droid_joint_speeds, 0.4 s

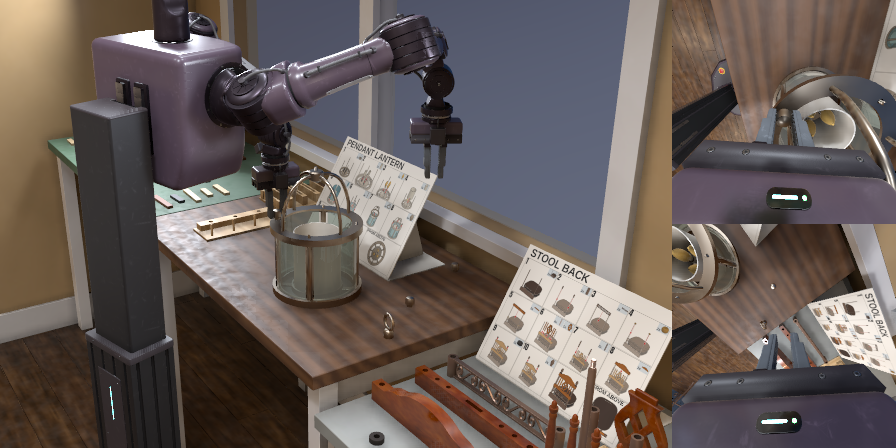R joints 129 52 -133 97 -76 21 86, 500 -333 368, 0 0 -100, 68 -73 0, 18. L joints 97 20 -118 110 -64 -3 64, 382 54 203, 0 0 -100, 91 -41 0, 22. Torso joints 930. Base. Camera -988 -1392 990, 68 62 -38, 67 -74 0

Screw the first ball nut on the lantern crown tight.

[0.01, 0.00, 0.00, 0.00, -0.01, 0.01, 0.00, 0.84, 0.25, -0.13, -0.26, 0.05, 0.27, 0.14, -2.11, 0.89, -0.006, 0.000, 0.000, 0.000]
